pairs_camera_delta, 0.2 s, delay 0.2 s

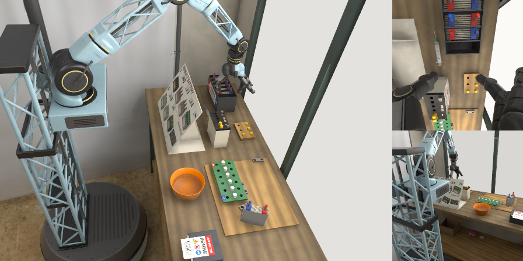R 179 -219 1683, -8 72 69, 99 -4 15, 88, tips 0 -57 176, 30 125 157, 0 54 178, -30 122 159. Base. Camera 1168, 8 -73 -68

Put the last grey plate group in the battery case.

position x=+13 y=+77 z=-88 rotation rx=-0.4 ry=+2.7 rz=+2.6 grip=-1 thumb thumb_x=+0 thumb_y=+0 thumb_z=+0 index index_x=+0 index_y=+0 index_z=-1 ring ring_x=+0 ring_y=+4 ring_z=-4 | base forward=+0 left=+0 turn_left=+0.0
